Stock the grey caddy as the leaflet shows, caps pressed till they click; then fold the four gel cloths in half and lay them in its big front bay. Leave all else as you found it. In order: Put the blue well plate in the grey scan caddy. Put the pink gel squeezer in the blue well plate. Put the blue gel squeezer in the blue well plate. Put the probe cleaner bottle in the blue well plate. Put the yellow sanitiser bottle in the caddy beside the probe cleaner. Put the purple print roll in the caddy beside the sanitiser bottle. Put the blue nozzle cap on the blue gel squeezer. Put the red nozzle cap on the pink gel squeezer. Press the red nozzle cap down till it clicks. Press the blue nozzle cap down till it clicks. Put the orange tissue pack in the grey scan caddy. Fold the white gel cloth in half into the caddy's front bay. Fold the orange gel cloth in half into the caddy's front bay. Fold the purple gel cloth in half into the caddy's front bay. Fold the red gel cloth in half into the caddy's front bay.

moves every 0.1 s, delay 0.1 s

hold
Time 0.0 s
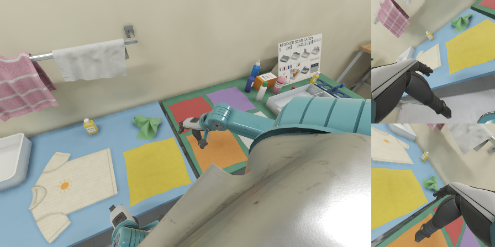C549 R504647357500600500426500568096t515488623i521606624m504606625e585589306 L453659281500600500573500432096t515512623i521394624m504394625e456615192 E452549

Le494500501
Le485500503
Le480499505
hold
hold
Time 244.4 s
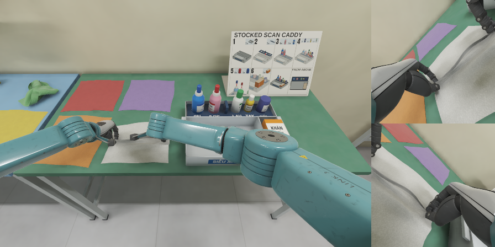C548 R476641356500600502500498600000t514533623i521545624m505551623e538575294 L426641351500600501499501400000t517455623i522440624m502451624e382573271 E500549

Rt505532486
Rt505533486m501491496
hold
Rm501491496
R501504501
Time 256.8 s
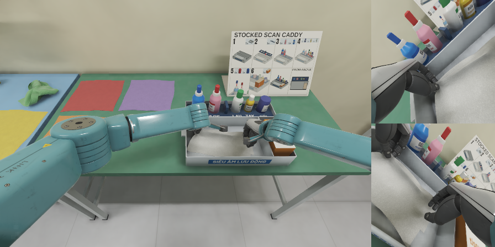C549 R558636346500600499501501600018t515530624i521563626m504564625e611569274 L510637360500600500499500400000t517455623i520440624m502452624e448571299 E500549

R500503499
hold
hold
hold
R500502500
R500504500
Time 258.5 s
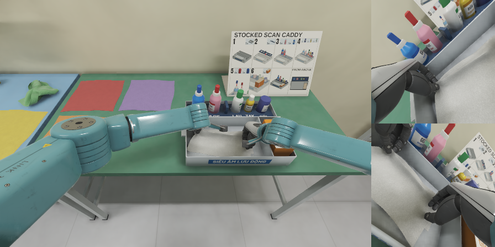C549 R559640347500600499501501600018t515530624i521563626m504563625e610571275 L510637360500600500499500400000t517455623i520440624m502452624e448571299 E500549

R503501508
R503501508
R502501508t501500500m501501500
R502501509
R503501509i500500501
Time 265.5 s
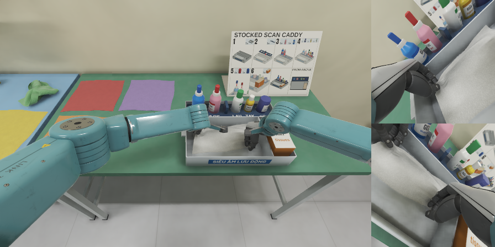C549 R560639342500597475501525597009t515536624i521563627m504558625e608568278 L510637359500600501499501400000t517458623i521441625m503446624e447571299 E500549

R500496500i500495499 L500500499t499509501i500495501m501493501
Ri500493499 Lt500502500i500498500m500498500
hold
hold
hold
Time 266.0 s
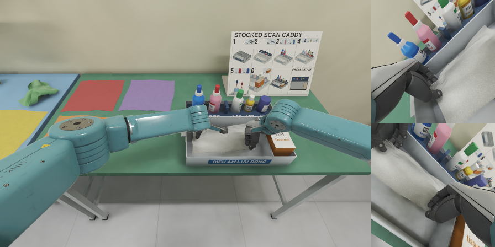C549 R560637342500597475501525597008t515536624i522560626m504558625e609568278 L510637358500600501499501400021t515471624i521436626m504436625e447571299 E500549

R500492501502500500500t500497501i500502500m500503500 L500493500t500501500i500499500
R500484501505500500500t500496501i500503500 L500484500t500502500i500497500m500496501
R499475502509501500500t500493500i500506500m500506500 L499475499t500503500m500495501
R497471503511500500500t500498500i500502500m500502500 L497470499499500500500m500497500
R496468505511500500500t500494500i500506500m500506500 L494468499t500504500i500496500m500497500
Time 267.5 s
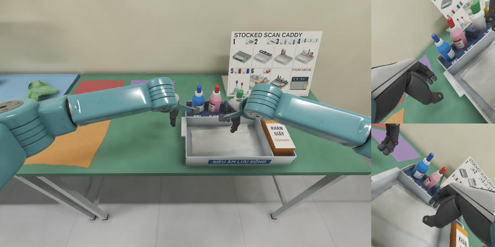C549 R537615350500600500502500600035t515522625i522572626m504573625e600566287 L486615357500600500498500400035t515478624i521428626m504428625e419562301 E500549

R468499504 L468499500e472496491
R468499505 L467499500e473497490
R467498505 L467498500e474496489
R467498505 L467499499e475496488
R468498505 L467499499e476496487
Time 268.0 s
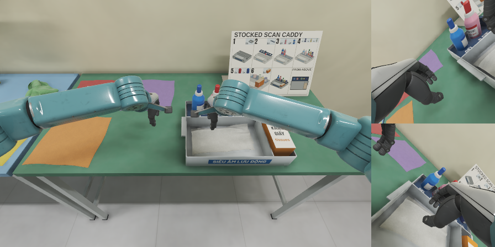C549 R520614352500600500502500600035t515521625i522572626m504573625e585568295 L469614357500600500499500400035t515478624i521428626m504428625e404559296 E500549

R468499505 L467499500e477496486
R468499504 L468499500e478495486
R471499504 L471499500
R476499503 L476499499
R483499503 L483499499
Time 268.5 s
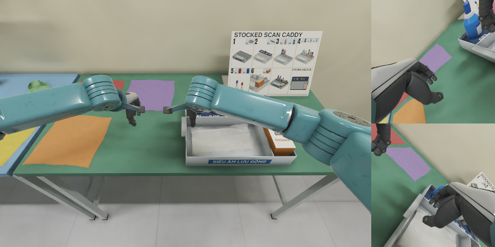C549 R503613355500600500502500600035t515521625i522572626m504573625e570567300 L452613357500600500499500400035t515478624i521428626m504428625e392557289 E500549

R489499502501500501500 L489500500
R495500501 L494500500
R498500500
L500500500
hold
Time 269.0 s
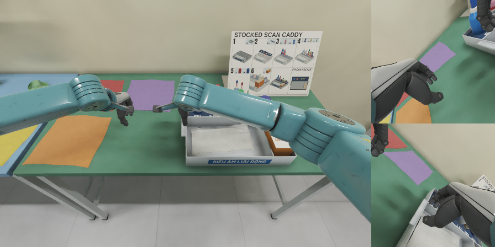C549 R498613356500600501502499600035t515521625i522572626m504573625e565567300 L446613357500600500498500400035t515478624i521428626m504428625e388556286 E500549

hold
B500502500
B500510500
B500520500
B500531500
B499541500
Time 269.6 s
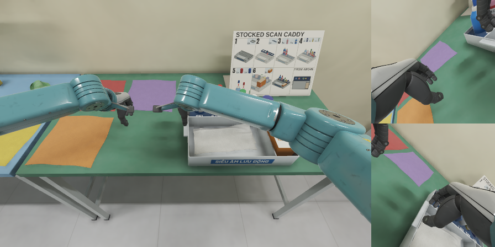C549 R497613356499600501502499600035t515521625i522572626m504573625e564567300 L446613357500600500499500400035t515478624i521428626m504428625e387556286 E500549

B499549500
B500555500
B500560500
B499564500
B499566500
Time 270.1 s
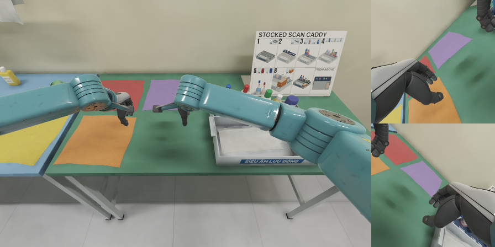C549 R498613356500600501502499600035t515521625i522572626m504573625e564567300 L446613357500600500499500400035t515478624i521428626m504428625e388556286 E500549

B499565500
B500563500
B500560500
B500555500
B499548500
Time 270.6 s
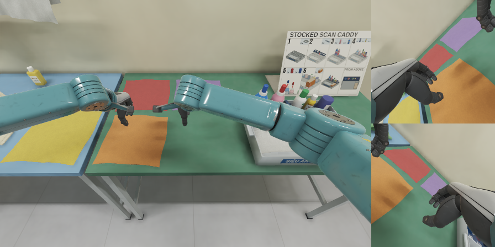C549 R498613356500600501502499600035t515521625i522572626m504573625e565567300 L446613357500600500499500400035t515478624i521428626m504428625e388556286 E500549

B499540500
B500531499
B500521499
B500510500
hold
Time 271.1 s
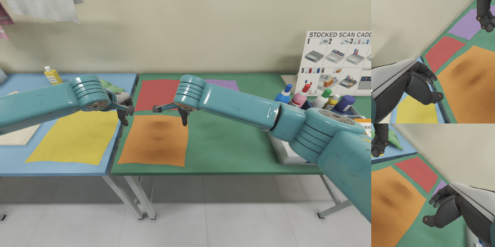C549 R498613356500600501502499600035t515521625i522572626m504573625e565567300 L446613357500600500499500400035t515478624i521428626m504428625e389556286 E500549

hold
hold
hold
hold
hold
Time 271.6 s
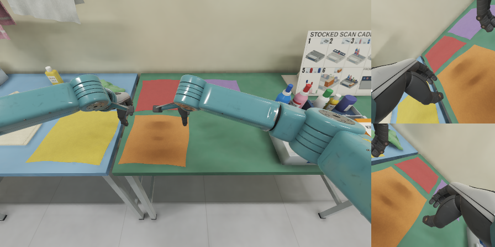C549 R498613356500600501502499600035t515521625i522572626m504573625e565567300 L446613357500600500499500400035t515478624i521428626m504428625e388556286 E500549

R500501500 L500501500
R499506500 L499506500
R499513499500501500500 L499513501500501500500
R498521498 L499521501500502500500
R498526499500502500500 L499526501500502500500
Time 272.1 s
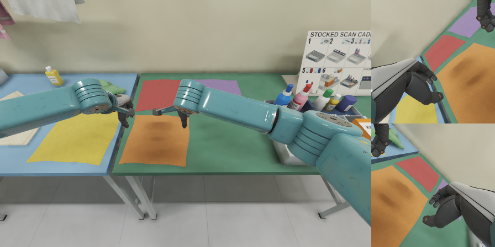C549 R497616356500600501502499600035t515521625i522572626m504573625e564569300 L446617357500600500498500400035t515478624i521428626m504428625e388557286 E500549

R498529499500502500500 L498528502500502500500
R498529498 L499528502
R497529498500501500500 L499528501501502500500
R498527499500502500500 L499528501
R499525499e494507496 L498525501e505508500
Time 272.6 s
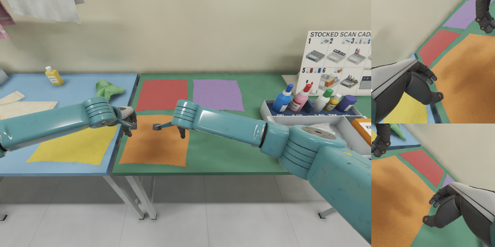C549 R496633355500600500506500600035t515521625i522572626m504573625e560577296 L445633358500600501494501400035t515478624i521428626m504428625e391565285 E500549

R499521499 L499521500
R500515500 L500515500
R500510500 L500510500
R500505500 L500504501
R500502500
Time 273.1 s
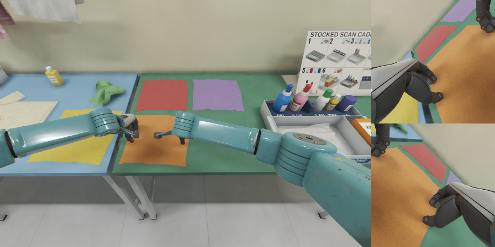C549 R496640355500600501506499600035t515521625i522572626m504573625e558579295 L445640358500600501494501400035t515478624i521428626m504428625e393568285 E500549

hold
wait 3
L500500499
hold
L500500499
hold
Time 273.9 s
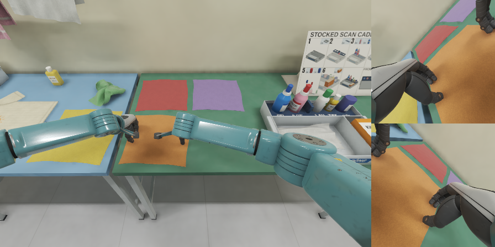C549 R496641355500600501506499600035t515521625i522572626m504573625e558579295 L445640358500600501494501400035t515478624i521428626m504428625e393568285 E500549

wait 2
R500501500 L500501500
R500503500 L500503500
R500504500 L500504500
R500504500 L500504500
R500505500 L500505500
Lt501500500
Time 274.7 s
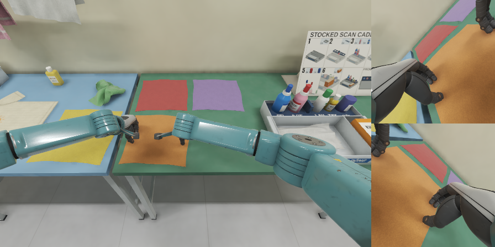C548 R496641355500600501506499600036t515521624i522572626m504572625e558580295 L445641358500600501494501400035t515478624i521428625m504428625e393569286 E500549

R500504500
hold
Ri499501500
Li500499500m500499500
hold
Lm501499500
Lt502500501
Rt500505500i500494500m500495500 Lt501496500i500505500m500504500
L500504500t501495500
Ri500494500m500495500 Li500505500m500505500
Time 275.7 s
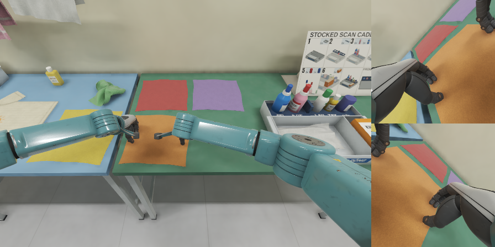C548 R496641355500600501506499600034t515522625i521570626m504571625e558580295 L445641358500600501494501400034t515478624i521430625m504430625e393569286 E500549

Rt501501500i500494500m500495500 Lt501495500i500505500m500505500
Ri500494500m500495500 Lt501499500i500506500m500505500
Ri500493500m500494500 Li500507500m500505500
Ri500493500m500494500 Li500508499m500505500
Ri500492499m500494499 Li500502499m500505500
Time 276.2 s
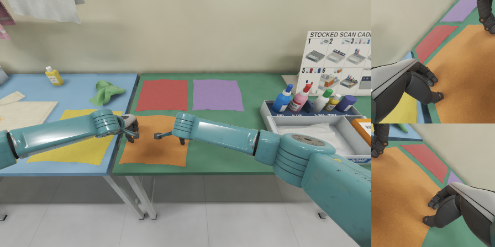C548 R496641355500600501506499600028t515521625i521562626m504565626e558579295 L445641358500600501494501400028t515478625i521434626m504437625e393569286 E500549

Ri500491499m500493500 Lm500505500
Ri500496499m500494500 L500505498m500505500
Rm500494500 Lm500505500
Rm500493499 Lt501492499i500504499m500502499
Rt500509499i500492498m500496499 Lt502479495i499512497m500506497
Rt501521495i499485495m500492496 Lt503468489i499519493m500510495
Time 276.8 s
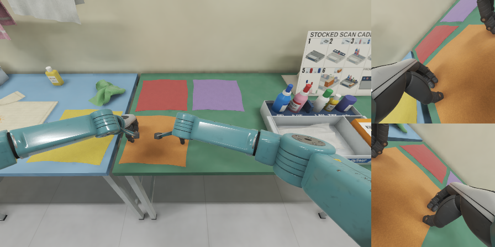C549 R496641356500600502506498600019t515523625i521556626m504558626e558579295 L445641358500600501494501400021t515476624i521438625m504442625e393569285 E500549

Rt503532489i498479491m501489494 L500505499t504466487i499518492m500511495
Rt503529487i498481490m501487494 Lt502478491i500514494m501508497
Rt503522490i498484492 Lm501508497
R499503499500500500500t504520491 Lt502479491i499515494m501509497
Rt504520491i497482491m500495498 L500505499t501478490i497516493m500511496
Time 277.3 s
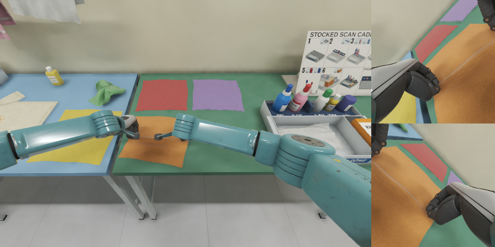C548 R496642355500600501506499600000t514541620i521546623m505547621e558580294 L445642358500600501494501400000t518460621i523446623m505447624e393569285 E500549

Rt501495504i500504502m499505504 L500505499t501477489i496517492m500511495
R500504500t502498504i500501501m499501504 Lt500476489m501511495
R500504500t502501503m500500503 Li493516493m501510496
Rt502503501m500498501 Lt501476489
Rt502505500m500498500 L499505500t501475488m501508497
